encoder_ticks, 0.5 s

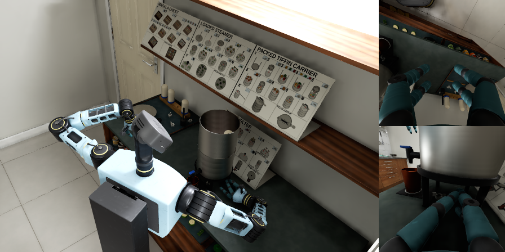R joints 34 44 -62 57 -18 68 142, 503 -173 52, 21 97 -9, 97 -20 10, 0, tips 18 24 126, 19 35 141, -19 35 131, -19 -10 140. L joints 96 90 -78 136 -89 91 136, 384 309 281, 29 0 -96, 0 100 0, 43, tips 19 30 131, 19 -30 131, -19 -29 131, -19 29 131. Torso joints 763. Base. Camera -555 -498 1317, 69 37 -62, 50 -87 5
2440,2549,1345,2698,1841,2821,3666,0,18,24,126,19,35,141,-19,35,131,-19,-10,140,3146,3068,1157,3598,1032,3080,3600,43,19,30,131,19,-30,131,-19,-29,131,-19,29,131,763,0,0,2048

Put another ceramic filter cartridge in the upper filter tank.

2444,2497,1335,2712,1832,2748,3667,0,18,35,118,19,15,139,-19,35,131,-19,-9,139,3146,3068,1157,3598,1032,3080,3600,43,19,30,131,19,-30,131,-19,-30,131,-19,30,131,763,0,0,2048
